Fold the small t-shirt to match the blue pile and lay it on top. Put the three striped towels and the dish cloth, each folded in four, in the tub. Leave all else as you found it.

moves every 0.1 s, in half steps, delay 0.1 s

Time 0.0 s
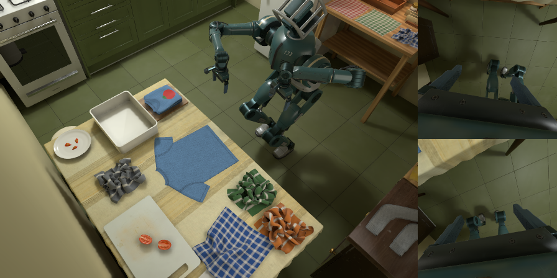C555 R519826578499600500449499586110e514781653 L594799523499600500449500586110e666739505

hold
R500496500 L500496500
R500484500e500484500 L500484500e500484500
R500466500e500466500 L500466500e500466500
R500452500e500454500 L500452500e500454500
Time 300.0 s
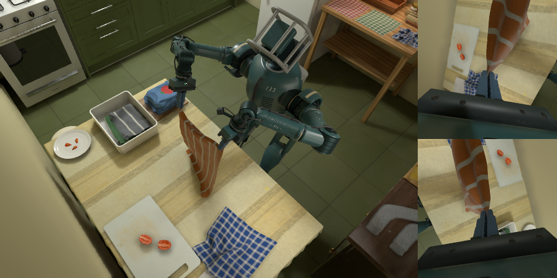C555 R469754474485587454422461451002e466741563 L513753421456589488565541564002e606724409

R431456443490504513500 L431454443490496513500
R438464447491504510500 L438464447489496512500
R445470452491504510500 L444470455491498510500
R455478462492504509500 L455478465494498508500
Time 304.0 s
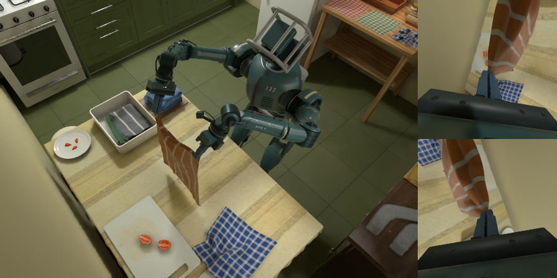C555 R446740454471578445427445460002e470736548 L489738402444580477556557560002e590722414

hold
hold
hold
hold
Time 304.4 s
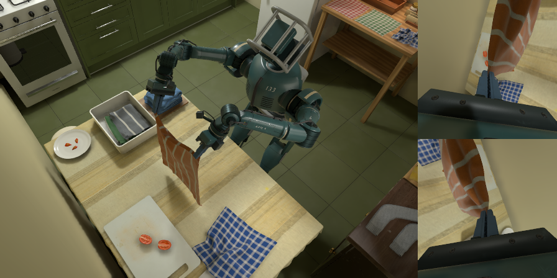C555 R446740454471578445427445460002e470736548 L489738402444580477556557560002e590722414

hold
hold
hold
hold
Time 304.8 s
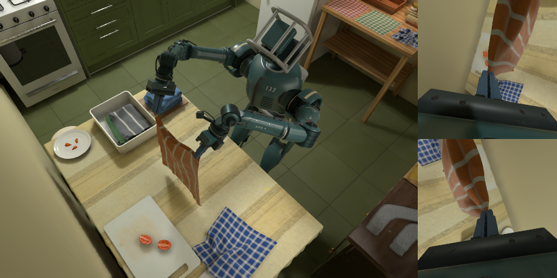C555 R446740454471578445427445460002e470736548 L489738402444580477556557560002e590722414

hold
hold
R493516501499500498500e496504511 L499518493
R487536503496500495500 L501536486
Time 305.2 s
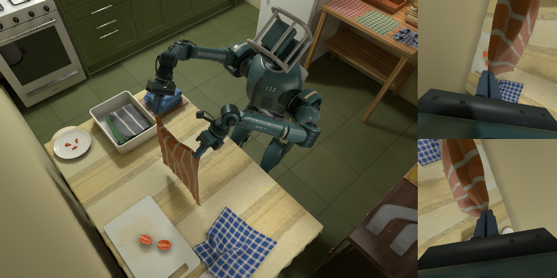C555 R446740454471578445427445460002e470736548 L489738402444580477556557560002e590722414

R491558505496500495500 L504558489e516518484
R504566507499500496500 L507568502502500499500e518518485
R522560521503498495500 L524562519506500495500
R538546533506496492500 L540546532508502491500
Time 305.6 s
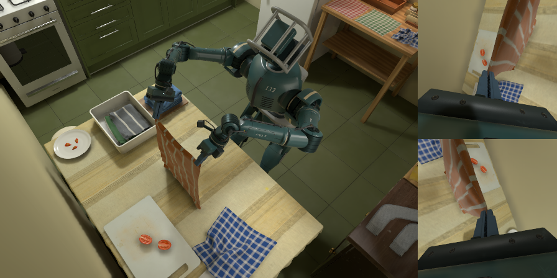C555 R445752456474579444425447461002e467742553 L490751401445580477557556561002e593726411

R551530543508496491500 L553530542508502491500
R558522548508496491500 L558520548508502491500
R558518551508496491500 L561518548508504491500
R559522552509496490500e496502539 L559520549508504488500e537500495
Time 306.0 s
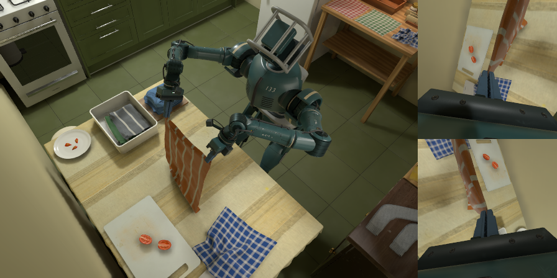C555 R456759465480583447423453456002e465746560 L501757410450585483561549563002e600728408

R558524551509496490500 L559524549508502488500e536498496
R559526549509496490500 L559526549510502487500e533502496
R558528548511494488500 L560530547511504488500e532508494
R555530548511494488500 L556530545511504488500e530508496
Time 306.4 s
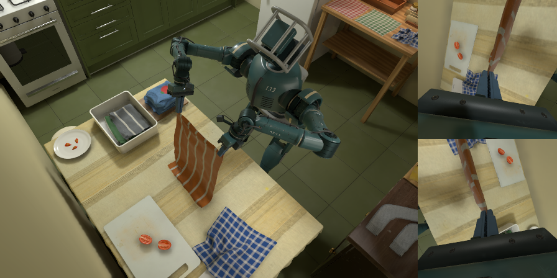C555 R467763474487586451422461452002e465747568 L513762419456589488565541564002e608728406

R555532548511496488500 L557532546511502488500
R554534546509496490500 L557532546508504488500
R554536546508494488500 L556536545508504488500
R553538545510494487500 L553538545510502487500
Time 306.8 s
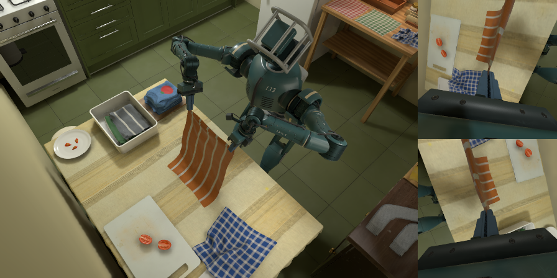C555 R481771485497591458421472446002e465750574 L526770430464593496571530564002e615731405

R551540543511496488500 L551540543511502488500e523510496
R551542543509496490500 L552542540511504488500
R551546543509494490500 L553546542511504488500
R549548543511494488500 L550548542510504487500
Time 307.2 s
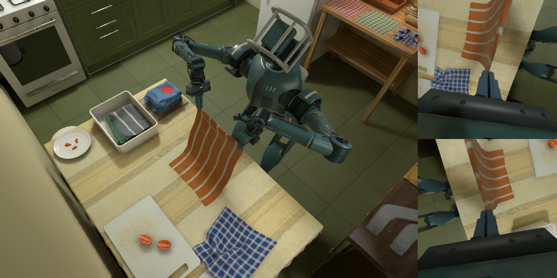C555 R492780494506593464421482442002e465753580 L537779439472596504574519565002e620733404

R546548540513494487500 L548548538510504487500
R546550540513494487500e504514520 L548550538511504485500
R545552538513494487500e504514517 L546552537511504485500
R544552537511494485500e504520517 L545554535511504485500
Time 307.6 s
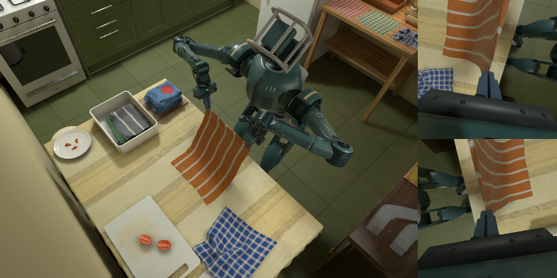C555 R502790503516595472422495437002e466757585 L548789447482598512577507563002e622738403

R537548532510496487500e505520512 L538548531510504487500
R530542527509496490500e502518512 L530542524509502490500
R523532518508496494500e499512506 L523532518508502491500
R516524513505498496500 L516522513505502493500
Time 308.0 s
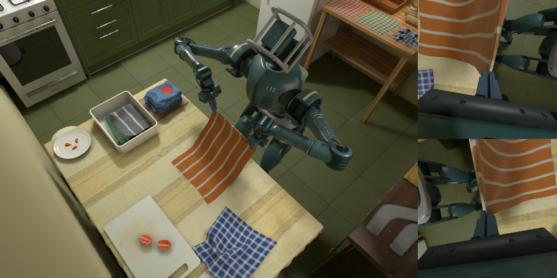C555 R510800509525595479425506435002e467761588 L555799453491598519578495562002e623742402

R506512508503498497500 L509512508
R503504503
hold
hold
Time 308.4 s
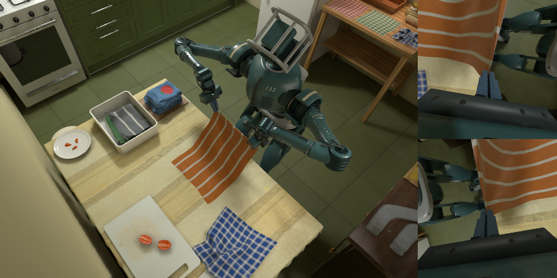C555 R512803510527594481425508434002e467762589 L557802455493598521579493561002e623743402

hold
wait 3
R485500489 L487500487
R470500476498502501500 L471500475498500501500e487492500
R456500463497502503500 L456502463497498503500
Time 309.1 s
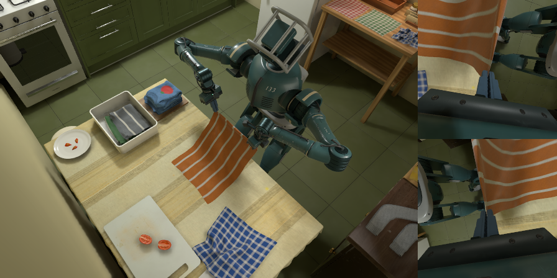C555 R511803509527594481425508434002e467763588 L556802454493598521579493561002e623743402

R450500456497502505500 L449502457495498504500
R445502452497502505500 L445502452495498504500
R445504452497502505500 L443502451497498505500
R446508454495502504500 L446508454495500507500e473500499
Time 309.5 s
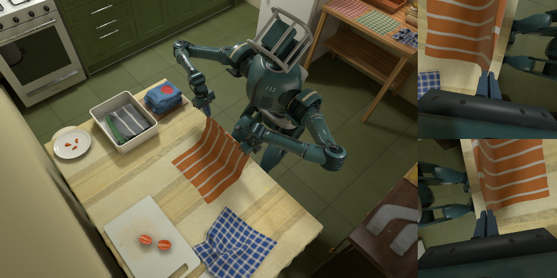C555 R502803502524595479424505435002e466763583 L547802447491598519578496562002e618743401

R448514453494502505500 L447514455495500507500e472498500
R448522453495502507500 L449522454494498505500
R450526456497502505500 L450528456495498504500
R451530457497504505500e497504474 L451532457497498505500
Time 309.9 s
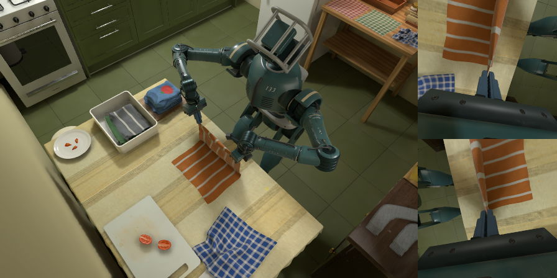C555 R489806491520595475423500436002e464765577 L534804436486598515578501563002e611743401

R451534457494504505500 L451534457497498505500
R454536457 L453536459495498504500
R455540459497500503500 L455540462495500504500e464512501
R458544462 L459544464
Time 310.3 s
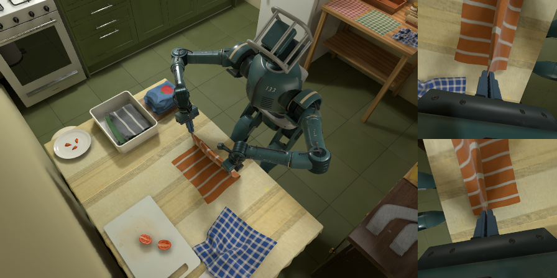C555 R478813481517595472422496437002e464767571 L523812427483598513577505564002e604747401

R461546465498502504500 L461546465
R465550467 L462550467
R465552467 L463552468498500501500
R467554470 L467554470
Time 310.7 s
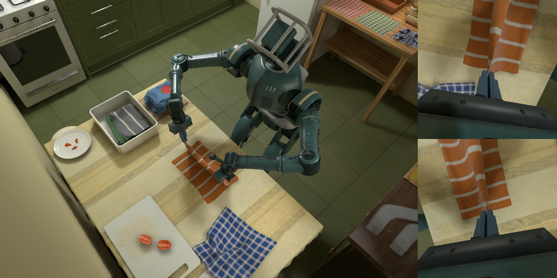C555 R470823474515595472422494438002e464772564 L514822419482598512577506563002e596751401

R469556472 L470554473
R471558475500500500500 L471558475e465528508
R475560476 L474558478e464528509
R480554483500500497500 L480554483502500499500e471530509
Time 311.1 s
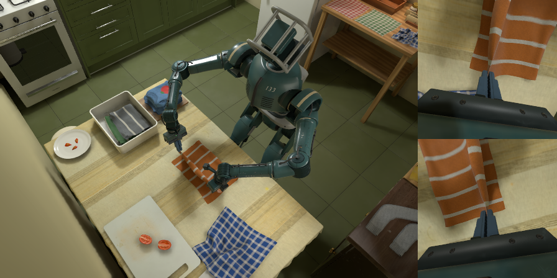C555 R463835468515595472422494437002e466777557 L507834413482598512577507563002e589758403

R484548487 L485548489
R491538492502500499500 L491538492502500499500
R496526495502498499500 L495524494502500499500
R499514498 L499512498
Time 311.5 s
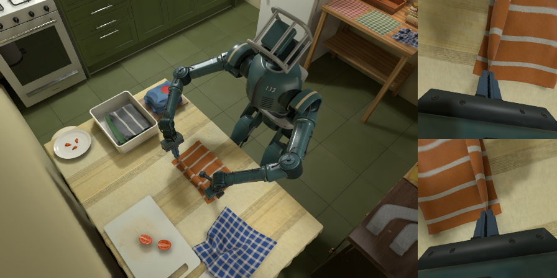C555 R460845465517595473422496437002e467782552 L504844410483598513577505564002e584764404

hold
hold
hold
hold
L500500500
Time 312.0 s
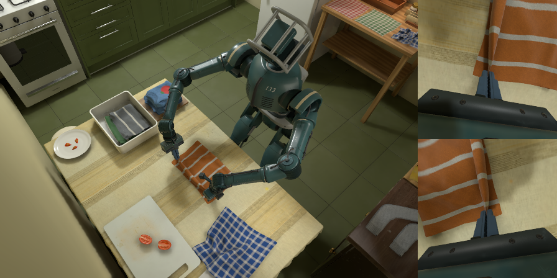C555 R460847465518595473423496437002e468783551 L504845410483598513577505563002e583765405

R500500500500500500534 L500500500500500500533
hold
hold
hold
hold
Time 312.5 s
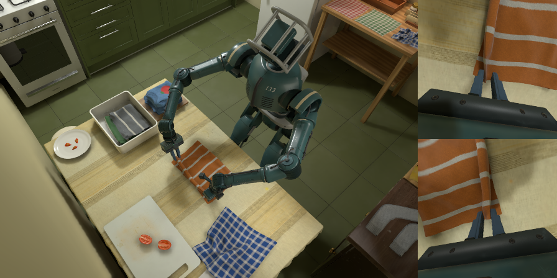C555 R459847465518595473423496437021e468783551 L504845410483598513577505563022e583765405

R499498498
L499500498
hold
R499500498 L497500500
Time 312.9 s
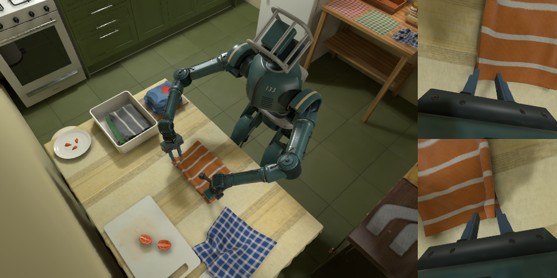C555 R459847464518595473423496437036e468783551 L504845410483598513577505563035e583765405

L497500500
R499500498 L497500497
R496496498 L497496497
R496490498 L499490498
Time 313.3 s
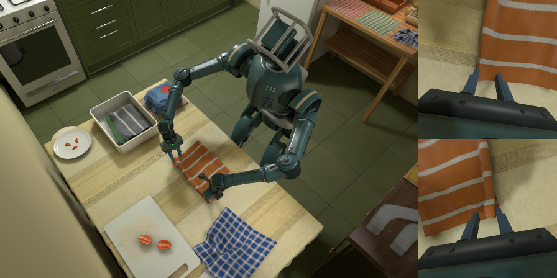C555 R459847464518595473423496437036e468783551 L503845409483598513577505564035e583766405

R499480498 L499480498
R500470500 L500470500
R498456501 L500456500
R498444501e491468502 L498444501e506468501
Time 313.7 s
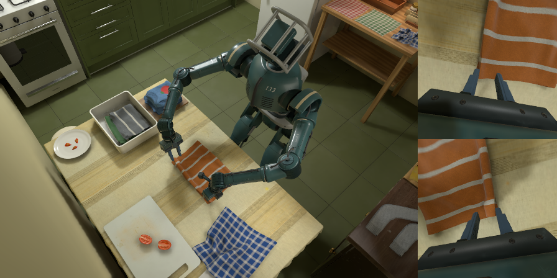C555 R459843464518595473423496437036e467781551 L503842409483598513577504563035e583764405

R500434500 L498434501e509462498
R500434500 L500434500e509466498
R500458500 L500458500
hold
